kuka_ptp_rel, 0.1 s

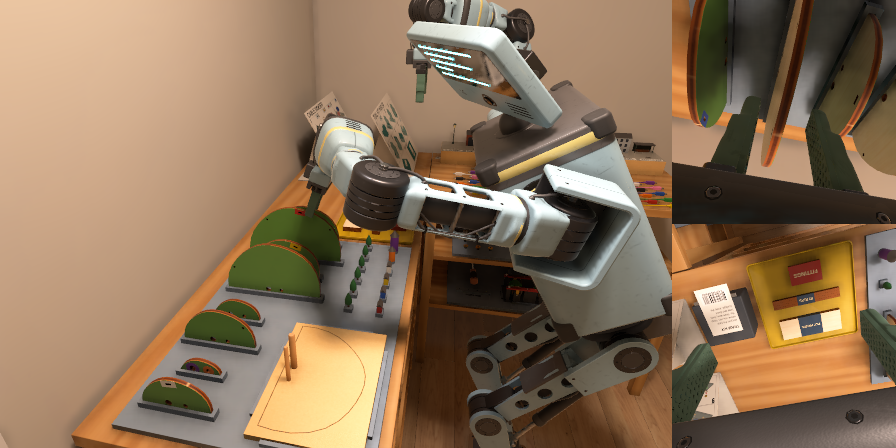R joints 26 142 42 105 149 -98 42, 352 -251 395, 0 0 -100, 0 100 0, 110. L joints 134 21 -91 92 84 -87 71, 584 63 171, 34 0 -94, 0 100 0, 36. Torso joints 354. Base. Camera 288 1016 635, 21 -86 -46, -97 -23 -2

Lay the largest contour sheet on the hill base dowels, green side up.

L: PTP_REL {A1 -0.65, A2 -0.13, A3 -0.28, A4 -0.33, A5 -0.61, A6 0.53, A7 -0.11}
